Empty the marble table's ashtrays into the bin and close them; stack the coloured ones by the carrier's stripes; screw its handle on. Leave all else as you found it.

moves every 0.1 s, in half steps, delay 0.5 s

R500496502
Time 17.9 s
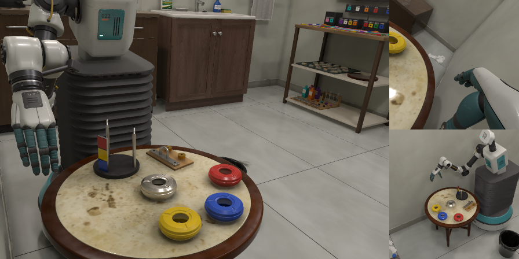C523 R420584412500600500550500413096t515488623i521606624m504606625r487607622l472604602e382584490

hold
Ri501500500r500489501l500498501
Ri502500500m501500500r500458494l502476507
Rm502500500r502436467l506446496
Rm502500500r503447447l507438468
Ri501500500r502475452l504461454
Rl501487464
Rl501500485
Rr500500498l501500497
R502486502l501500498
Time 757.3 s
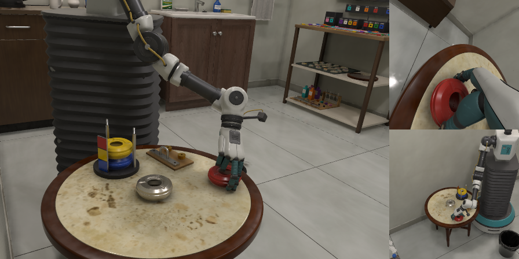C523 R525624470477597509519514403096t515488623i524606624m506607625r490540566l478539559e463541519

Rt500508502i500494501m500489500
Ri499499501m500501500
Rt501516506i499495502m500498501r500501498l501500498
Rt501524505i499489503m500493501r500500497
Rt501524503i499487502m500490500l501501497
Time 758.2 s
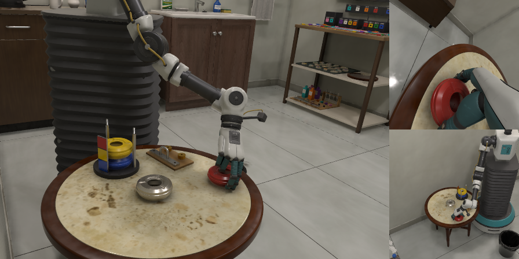C523 R525624470477597509519514403094t515491624i524601625m506600625r490540566l479539559e463541519

hold
Rr500501497l500501498
hold
R498492502
R498482502r499501498l500501498
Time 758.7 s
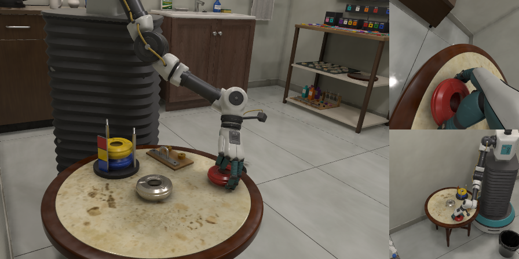C523 R525624470477597510519514403091t515493624i524599625m506599626r491540561l479540555e463541519

R500480500
R500484500
Rt501523503r500502499
hold
hold
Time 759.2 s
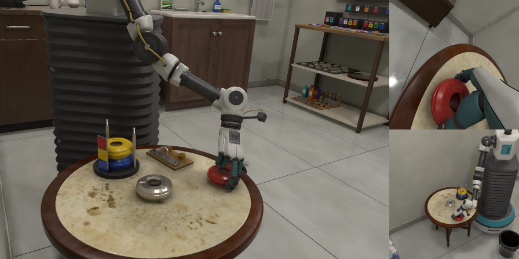C523 R525623471477597510519514403091t515493624i524599625m506599626r491541558l479541552e463541519

R484478502
R468458506
R446442508
R432436510
R420430510
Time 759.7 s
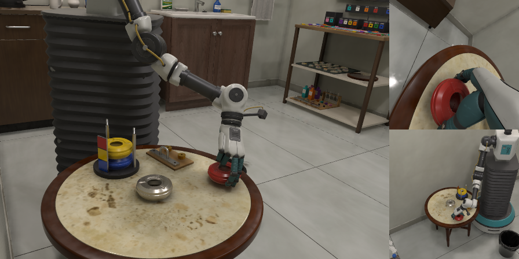C523 R525621470477597509519514403091t515493624i524599625m506599626r490543556l478542551e461542519

R414424514
R412422514500498500500
R410424514
R406430514
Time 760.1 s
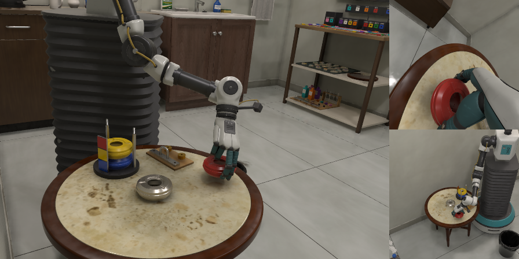C523 R520615471477597509519514403091t515493624i524599625m506599626r490543556l478542551e451546518

R400436514
R394448514500498502500
R388460516
R384474516
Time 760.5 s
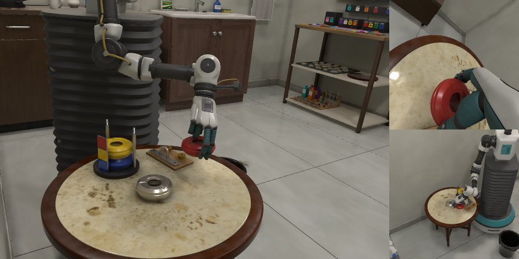C523 R502600474478597509520513403091t515493624i524599625m506599626r490543556l478542551e429548514

R382486518
R384494518502498502500
R386496518t501522503i499487502
R406500516
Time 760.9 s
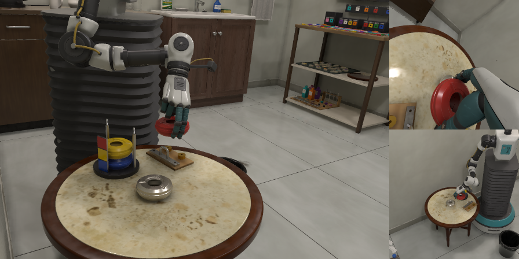C523 R482588476478597508521513403091t515493624i524599625m506599626r490543556l478542551e407543506

R436506512500500500500
R466506506
hold
hold
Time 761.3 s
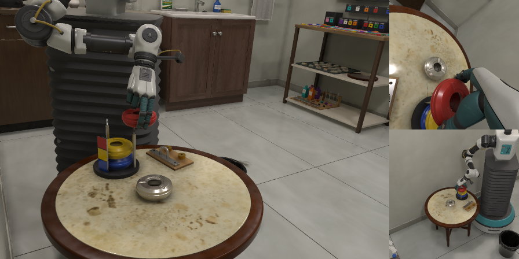C523 R458584480477597508522513403091t515493624i524599625m506599626r490543556l478542551e383525495

R502498502500500502500
hold
R502500502
R502512502
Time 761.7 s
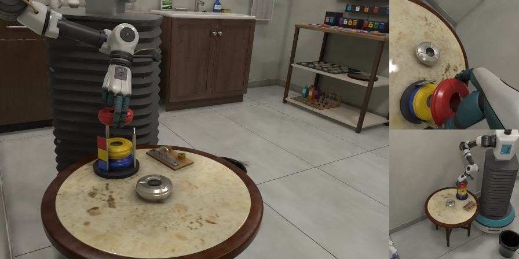C523 R443585482477597508522513403091t515493624i524599625m506599626r490543556l478542551e372510490

R504524500
R504530502
R502532502
R500530502
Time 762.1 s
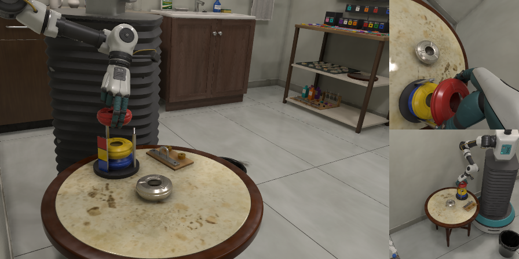C523 R442586482477597508522514403091t515493624i524599625m506599626r490543556l478542551e372510490

R502522502t500521503i499486502
R502510502
hold
hold
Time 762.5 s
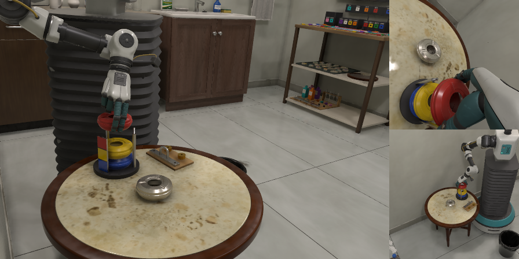C523 R443590482477597509522514403091t515493624i524599625m506599626r490543556l478542551e371515496

hold
hold
R502498500
R504498500
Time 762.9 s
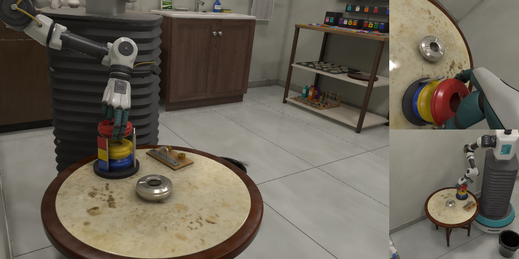C523 R442595482477597509522514403091t515492624i524599625m506599626r490543556l478542551e371519502

hold
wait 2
R502504502
R502512504
R502522504
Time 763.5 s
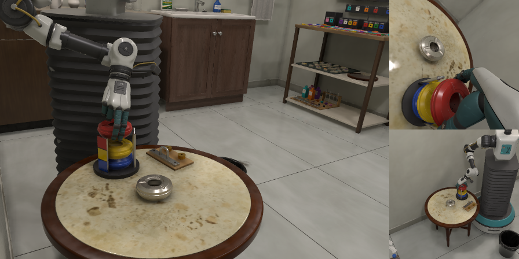C523 R443595481477597508522514403091t515492624i524599625m506599626r490543556l478542551e371519501

R502526502
R500524502t501520503i498486502
R502520502
hold
hold
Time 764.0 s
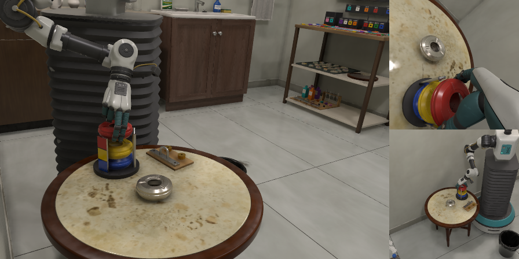C523 R443597482477597508522514403091t515492624i524599625m506599626r490543556l478542551e372521503

hold
R500500502t500510502i500494501m500496500
Rt500501500i500500501m500500501
Rt500498499i500502500m500502500
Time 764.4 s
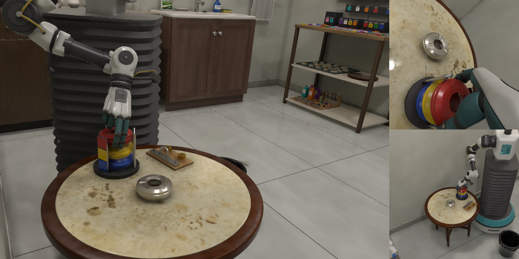C523 R443602482477597508522514403091t515492624i524599625m506599626r490543556l478542551e372524508

Rt500497499i500502500m500504500
Ri500504499m500507499r500499502l500499501
Ri500504499r500497503l501497503
Ri500505499r500498506l500498505
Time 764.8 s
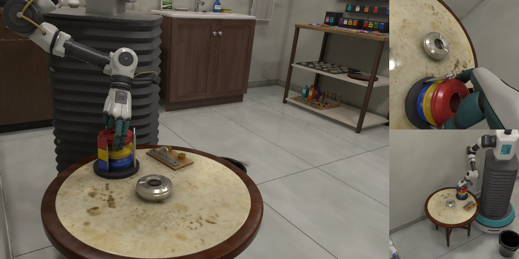C523 R443603482477597509522514404092t515491624i524598625m506598626r490543556l478542551e373524508

Ri500502499r500499504
Ri500501500r500500503l500500502
Rr500500502l501500502
Rr500500502
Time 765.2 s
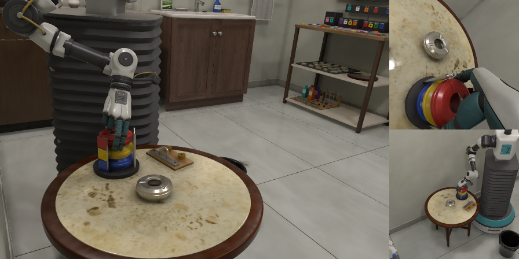C523 R443603482477597508522514403096t515488623i524603625m506604626r490542557l478541551e372524508

Rr500500502
Ri500499500r500500502l500500502
Rr500500502
Rr500500502l500500502
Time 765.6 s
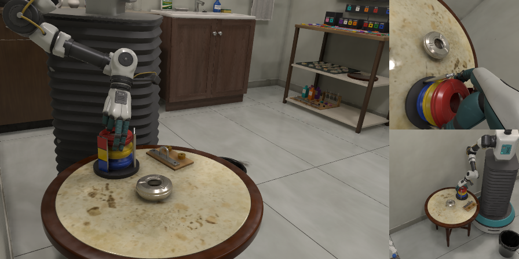C523 R443603482477597508522514403096t515487623i524607624m506606625r490541562l478539556e373525508

hold
hold
hold
hold
hold
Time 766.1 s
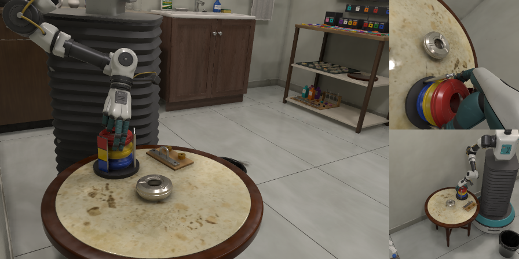C523 R443603482477597508522514403096t515487623i524606624m506606625r490540564l479539558e373525508

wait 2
R502496500
R502494498
R502486498
R502472500
R502454502
R500440502
R500442502
R502452502
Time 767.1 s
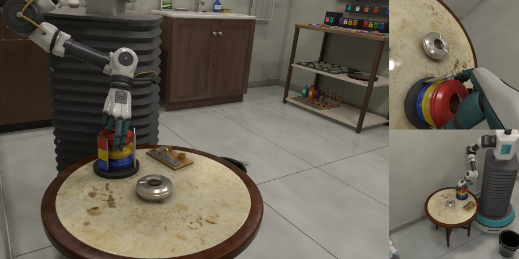C523 R443602481477597508522514403096t515487623i524606624m506606625r490541566l479539559e373524507

R502470502
R502486502
hold
hold
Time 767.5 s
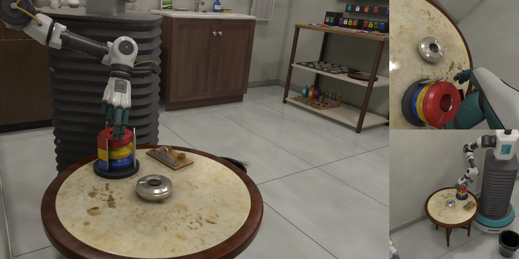C523 R443593481477597508522514403096t515487623i524606624m506606625r490541566l479539559e371519500

hold
hold
hold
hold
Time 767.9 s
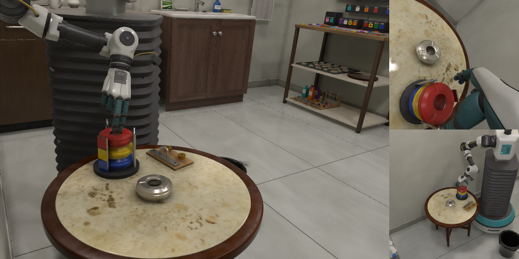C523 R443588481477597508522514403096t515487623i524606624m506606625r490541566l479539559e372513493

hold
R512500508500482498500t500514501i500488501m500491500
R522502514500462496500t500517501i500483501m500488500
R528504518500450494500t500516501i500485501m500488500
R530506518502446492500t500513500i500487500m500488500
R530506518502446492500t500514500i500487500m500488500
R530506518502444494500t500513500i500488500m500488500
R530506520502444494500t500511500i500488500m500488500
R532506520502446492500t500509500i500503500m500488500
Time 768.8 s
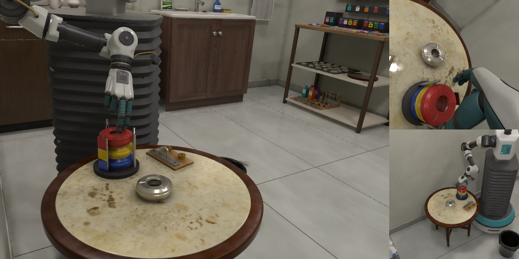C523 R445588482477597506534514407084t515498624i524595625m506599625r490541566l479539559e371513495

R532506520502444492500t500509500m500503500
R530506518504444494500t500498500i500498500m501500500
R532506518504444494500t501503499i500489499m500497499r500500499l500500499
R532506518504444496500t500503500i500490500m500488500r500500501l501500500
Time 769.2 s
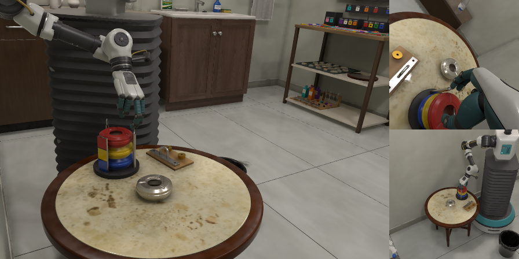C523 R451590485481598498568512428052t515514624i524579625m506584625r490541566l479539559e368510495

R532504518506444496500t500503500m500489500
R532506518506444496500t500502501i500497501m500496501r500500501l500500501
R532506516506446496500t500499500i500499500
R532506516506446496500t501508498i500495499m500497499r500500498l500500499
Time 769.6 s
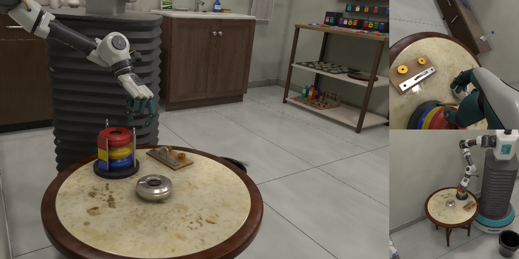C523 R457591489487599493591509461041t515524624i524580625m506580625r490541566l479539559e370506488

R532506516506446498500t500502500i500498500m500497500r499500500l501500500
R532508516506446498500t500507499i500496500m500496499r500500499l500500499
R530510514506448498500t501512497i499493499m500494498r500500497l500500498
R526516512506452498500t500498501i500501500m500501500r500500501l500500501
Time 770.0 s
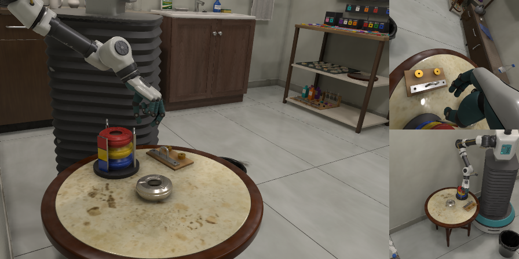C523 R464593492493600493600507500029t515525624i524570625m506568625r490540566l479539559e377501479

R522528512506458500500i500502500m500502501r500500501l500500501
R518542512504462500500
R514546512504472498500
R508544508
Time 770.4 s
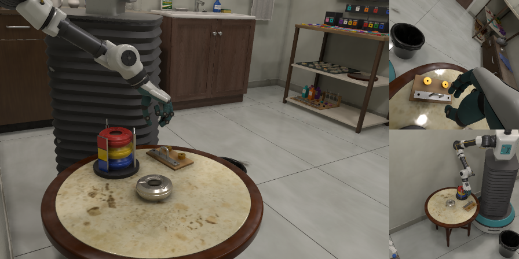C523 R470595495498600495592504538022t515529624i524566625m506566625r490540566l479539559e385502473

R502530504502496500500
R500512502
hold
R500498502
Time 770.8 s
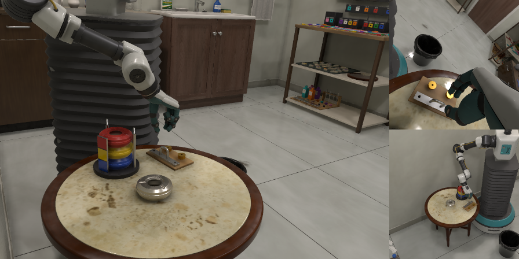C523 R475601497499600498576502565022t515528625i523566625m506566625r490540566l478539560e391510474

hold
R500498502
R500498500
R502498496498498500500 B500502498
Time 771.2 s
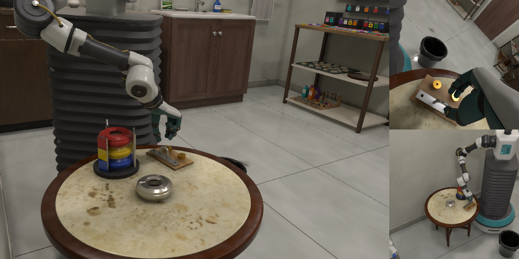C523 R476608498500600500572500569024t515527625i523566625m506566625r490540566l478539560e392519480

R504498494 B500505497
R506496492500498500500 B500507496
R506496492500498500500 B500508495
R506496488500498500500 B500509494
R508498484500498500500 B500511493
R508498482500496500500 B500512492
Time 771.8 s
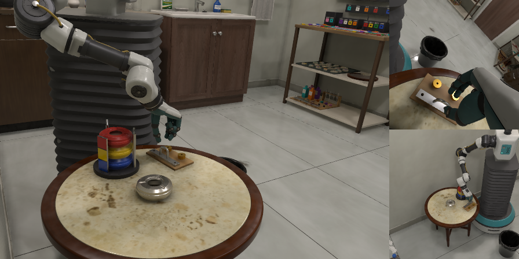C523 R476608497500600500572500570024t515527625i523566625m506566625r490540566l478539560e392519481

R510496482 B500513491
R510496480500496500500 B500514490
R510498478500496500500 B500515490
R510498478500496500500 B501516490
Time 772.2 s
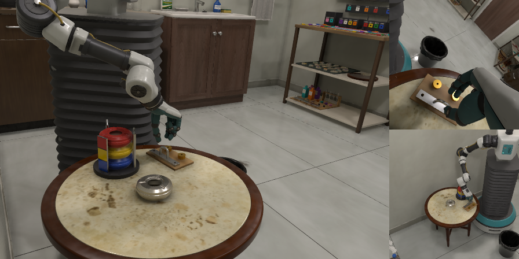C523 R476608498500600500572500570024t515527625i523566625m506566625r490540566l478539560e393518483

R510498476500496500500 B501517490
R512496476500496500500 B500517489
R512496476500494500500 B500516489
R510496476 B500516489
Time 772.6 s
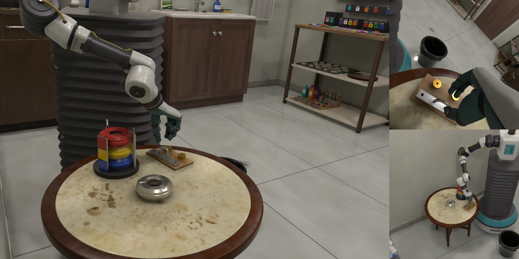C523 R476608498500600500572500570024t515527625i523566625m506566625r490540566l478539560e394517486

R512498474498496500500 B500517489
R512498476498496502500 B500516489
R510496480500496500500 B500515490
R510496480500496500500 B500515490
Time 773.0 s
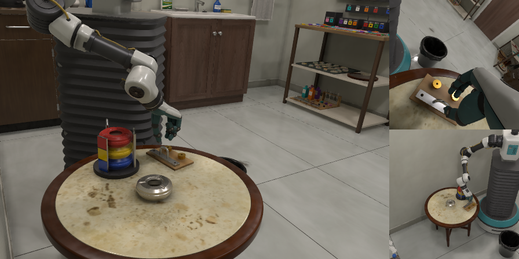C523 R476608498500600500572500569024t515527625i523566625m506566625r490540566l478539560e395516492

R508498480500496500500 B500514491
R510498482500496500500 B501513492
R508498484 B500511493
R506498486500498500500 B500510493
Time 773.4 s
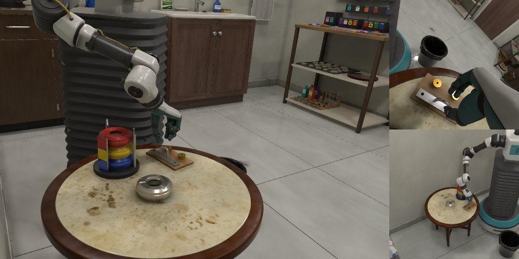C523 R476608497500600500572500570024t515527625i523566625m506566625r490540566l478539560e396517498

R504496488 B500508494
R504496490498498500500 B500507495
R504496492 B500505497
R502498496500498500500 B500504498
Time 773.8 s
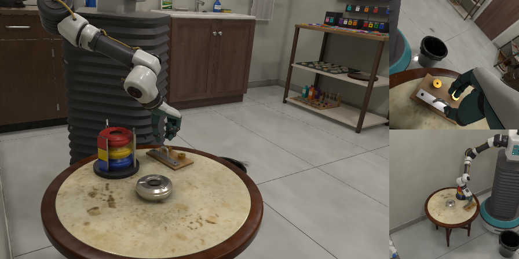C523 R476608497500600500572500570024t515527625i523566625m506566625r490540566l478539560e398518504

hold
hold
R500496502
hold
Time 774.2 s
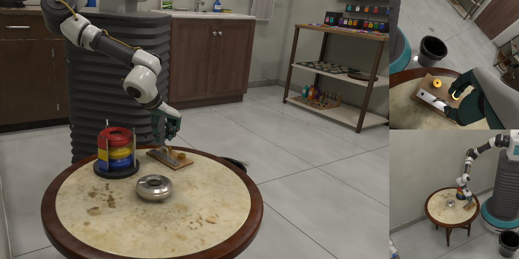C523 R476608497500600500572500569024t515527625i523566625m506566625r490540566l478539560e399519508

hold
hold
R500498502
Re508506512
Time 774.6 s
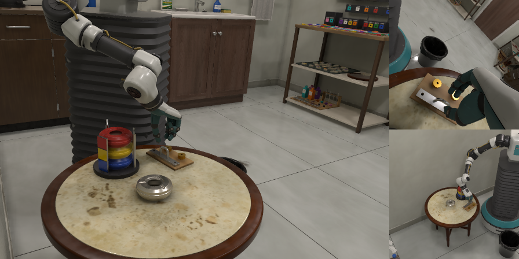C523 R476608497500600500572500570024t515527625i523566625m506566625r490540566l478539560e399519509

Re512506520
R500498502e516504526
Re520504528
Re524498528
Re528492528
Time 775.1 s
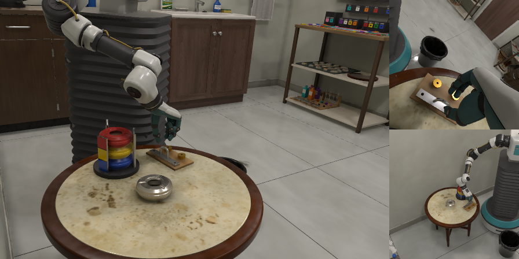C523 R476608497500600500572500570024t515527625i523566625m506566625r490540566l478539560e399519509

Re532488528
R498498502e534484526
Re534482520
R500496502e532482516
